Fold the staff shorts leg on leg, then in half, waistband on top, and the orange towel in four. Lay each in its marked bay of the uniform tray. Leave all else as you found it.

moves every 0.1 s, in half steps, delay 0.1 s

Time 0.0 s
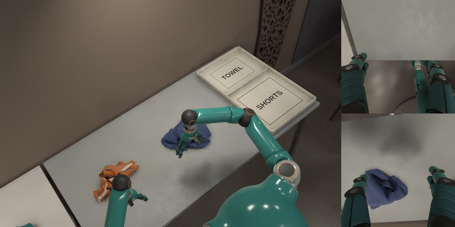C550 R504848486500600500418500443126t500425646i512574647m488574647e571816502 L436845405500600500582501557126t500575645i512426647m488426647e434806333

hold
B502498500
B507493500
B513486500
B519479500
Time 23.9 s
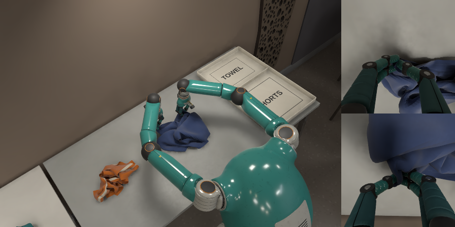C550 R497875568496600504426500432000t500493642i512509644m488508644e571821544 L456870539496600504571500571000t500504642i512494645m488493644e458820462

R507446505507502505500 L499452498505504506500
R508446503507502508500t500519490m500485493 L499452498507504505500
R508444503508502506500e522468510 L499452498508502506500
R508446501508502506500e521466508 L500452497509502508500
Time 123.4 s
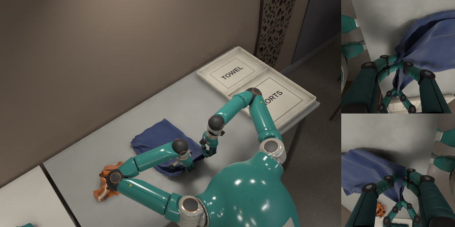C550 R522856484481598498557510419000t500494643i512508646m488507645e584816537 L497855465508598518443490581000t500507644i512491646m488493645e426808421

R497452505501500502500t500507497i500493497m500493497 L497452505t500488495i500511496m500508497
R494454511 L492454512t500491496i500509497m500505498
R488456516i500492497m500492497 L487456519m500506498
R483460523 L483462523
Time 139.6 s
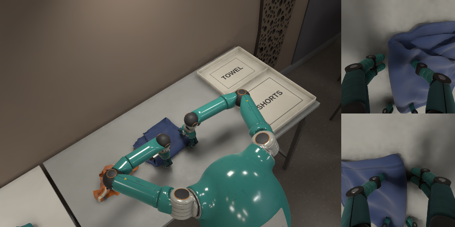C550 R499886522488598516568520429056t500463646i512536646m488536647e572830546 L464886492488598517444480580056t500538645i512464646m488464646e417825431

R500498500 L500500500
Rt500500499 Li500499501
R498496501 Lt500499501
hold
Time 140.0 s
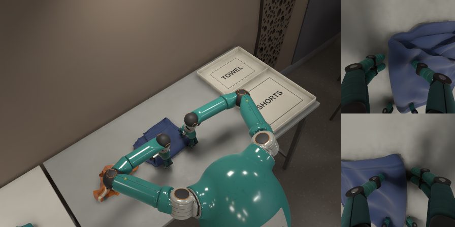C550 R499886523488598516568520429056t500463645i512536646m488536647e572830546 L464886492488598516444480580056t500538646i512464647m488464646e417825431

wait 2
Rt500500501 Lt500499500
R500502500
R500504500 L500504500
R498506501
R498506501
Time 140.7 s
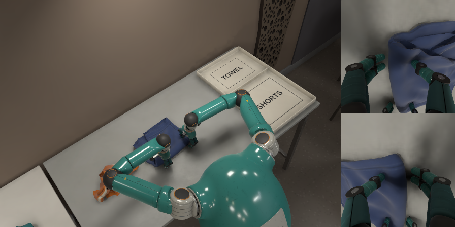C550 R499886523488598516568520429055t500463646i512536646m488536647e572830546 L464886492488598517444480580056t500537646i512464647m488464646e417825431

R498506501 L498504501t500499499
Rt500502500i500499500m500498500 Lt500497499i500501500m500501500
Rt500510498i500493499m500493499 Lt500490498i500507499m500507499
Rt500518496i500487498m500487498 Lt500482496i500514498m500513498
Rt500522494i500483497m500483497 Lt500477494i500518496m500518496
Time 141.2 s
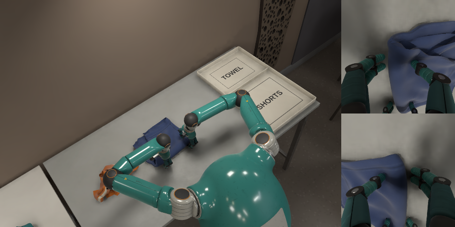C550 R499887523488598516568520429048t500467645i512533646m488532646e572830546 L464886492488598516444480580049t500533645i512467646m488467646e417825431

R500502500t500496501i500502501m500502501 Lt500504502i500498501m500498501
Rt500488503 L500502500t500513504i500493502
R500502500t500483504i500510502m500511502 Lt500518505m500488503
R500502500t500488502i500504501m500505501 Lt500513502m500495501
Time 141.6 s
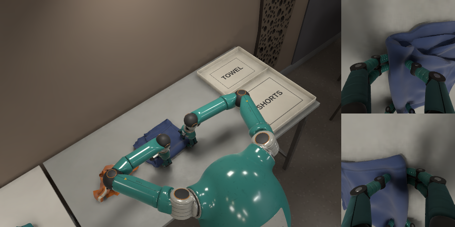C550 R499887523488598516568520430042t500470645i512530646m488529646e572830546 L464886492488598517444480580042t500530645i512472646m488471646e417825431

Ri500502500 L500502500i500496501m500496501
R500504500m500504500 Lt500505500i500496501
Rt500504499i500497500m500498500 Lt500496499i500501500m500502500
L500504500
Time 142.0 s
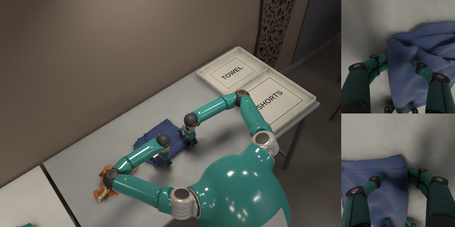C550 R498887523488598516568520429052t500461646i512531646m488530646e572830546 L464886492488598516444480580052t500539647i512470646m488470646e417825431

R500504500t500505499 Lt500495499
Rt500505500 Lt500495499
Rt500505500 Lt500495500
Rt500505500 Lt500491498i500506499m500506499
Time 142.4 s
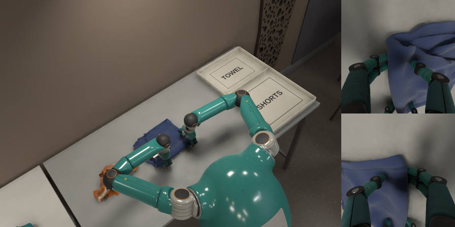C550 R499887523488598516568520429044t500467645i512528646m488528646e572831546 L464886492488598516444480580045t500533645i512471646m488471646e417825431

R498506501t500505499i500496499m500496500 Lt500483495i500513497m500513497
Rt500514496i500488497m500489498 Lt500481494i500516496m500516496
R500504500t500518494i500484496m500485496 L498502501t500489497i500510498m500510498
Rt500513497i500489498m500490498 Lt500497500i500504500m500504500
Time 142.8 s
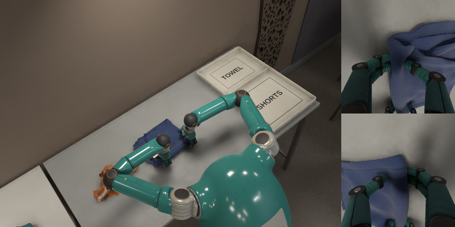C550 R498887523488598516568520429031t500475644i512522645m488523645e572831546 L464886492488598516444480580017t500517641i512483643m488483644e417825431

Rt500505500i500495500m500495500 L500504500t500502503i500500502m500501502
R501504502t500500501i500499501m500499501 Lt500503503i500499502m500500502
Rt500500501i500500501m500500501 Lt500503502m500499501
Rt500499501i500500501m500500501 Li500500501m500500501
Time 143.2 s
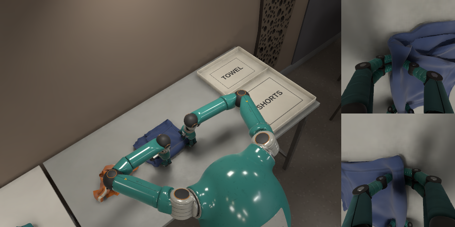C550 R498888523488598516568520430020t500480643i512517645m488517645e572831546 L464887492488598517444480580017t500518643i512483645m488483646e417825431

Rt500498501i500500501m500501501 L498504501
Rt500498501 Lt500503502i500500501
hold
R498506501t500498501
Ri500501500m500501500 Li500499500m500499500
R500504503t500498501i500503500m500503501 Lt500504501i500496501m500496501
Rt500497501i500505500m500505501 Lt500505501i500494501m500494501
Ri500505500m500505501 Lt500506501i500493501m500493501
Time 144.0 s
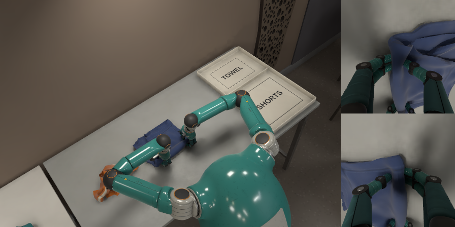C550 R498887523488598517568520430026t500477645i512521646m488520646e572831546 L464887493488598517444479580023t500521645i512482646m488482646e417825431

R500504500t500497501i500505501m500505501 L498504501i500492501m500493501
Rt500497501m500506501 Lt500505501i500492501m500493501
Ri500504501 Li500492501m500493501
Rm500506501 Lt500504501m500493501
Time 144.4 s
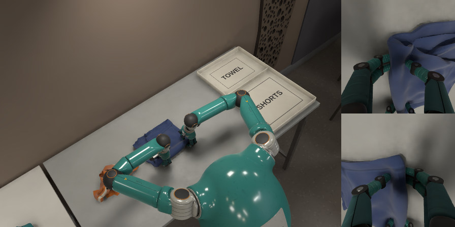C550 R498887523488598517568520430030t500475645i512523646m488522646e572831546 L464886493488598517444479580031t500525645i512478646m488478646e417825431

Rt500502500i500499500m500499500 Lt500498500i500500501m500501500
Rt500512497i500491498m500492498 L502504499t500489497i500507499m500508498
Rt500520492i500485495m500485495 Lt500481493i500514496m500515496
Rt500522491i500483494m500483494 Lt500478491i500517494m500517494
Rt500522490i500483494m500483494 L500504500t500479491i500517494m500517494
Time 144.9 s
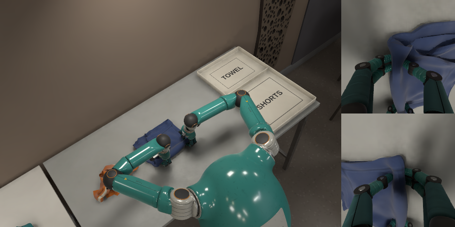C550 R498888523488598517568520430010t500486642i512513643m488513643e572831546 L464887493488598517444480580008t500512641i512487643m488487644e417825431

Rt500518492i500486495m500486496 Lm500514495
Ri500487496 Lt500486494m500512496
Rt500516493i500488496m500490497 Lt500488495i500510497m500511497
R501506502t500518492i500486495m500488496 Lt500483493i500513496m500514495
Rt500519491i500485494 Lt500482492i500514495m500515494
Rm500487495 Lt500481491i500515494m500516493
Rt500520491i500484494 Lt500481490
hold
R503504500t500520490m500486494
hold
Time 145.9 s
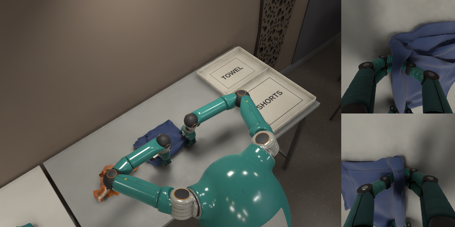C550 R498887523488598517568520430006t500488643i512512645m488510644e572831546 L464887493488598517444479580005t500511642i512489644m488489644e417825431

Rt500521489i500483493
R500506500
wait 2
R500494503 L497494503
R498480504499500498500 L495482504
R495466507 L494468508
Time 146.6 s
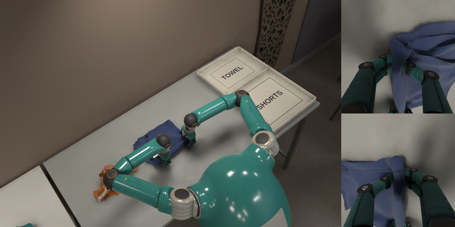C550 R498886523488598516568520430005t500488643i512512645m488510644e572830546 L464886493488598516444480580005t500511642i512489644m488489644e417824431

R492458509499500498500m500485494 L495458510499500498500i500515493m500516493
R491454511 L492454512
R491454514499500498500 L491456514
R489456515499500498500 L489456515497500500500
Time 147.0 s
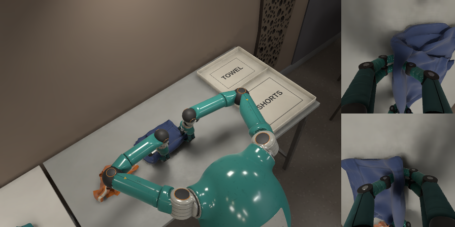C550 R497877525489598515568519429005t500488643i512512645m488510644e570825546 L462877495489598516444481580005t500511642i512489644m488490644e418820431

R488456516499500498500 L488456516
R488458516499500498500 L487458519499500498500
R487458519499500498500 L487460519
R486460520 L487460519499500498500
